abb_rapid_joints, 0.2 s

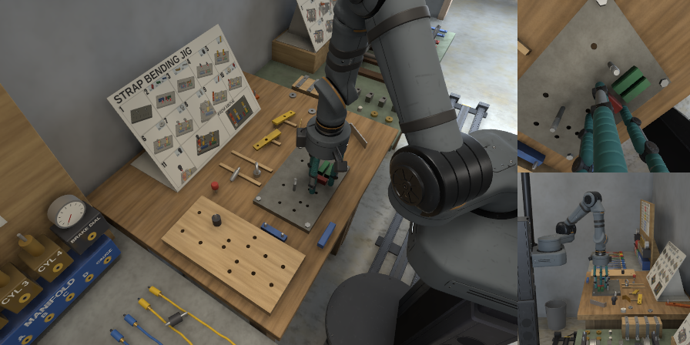R joints -44 89 41 135 -1 6 -34, 362 -79 30, 0 0 -100, -22 -98 0, 53. Torso joints 863. Base. Camera 298 487 741, 25 -58 -77, -93 -37 -2
MoveAbsJ [-44.1,89.0,40.8,134.6,-1.5,5.5,-33.7], vmax, fine, tool0;
g_MoveTo 52.5;
Set_torso [863.5];
Set_base [0.0,0.0,0.0];

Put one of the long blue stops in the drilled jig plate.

MoveAbsJ [-43.7,88.6,38.5,135.3,-1.9,7.4,-34.3], vmax, fine, tool0;
g_MoveTo 59.4;
Set_base [0.0,-0.1,0.0];
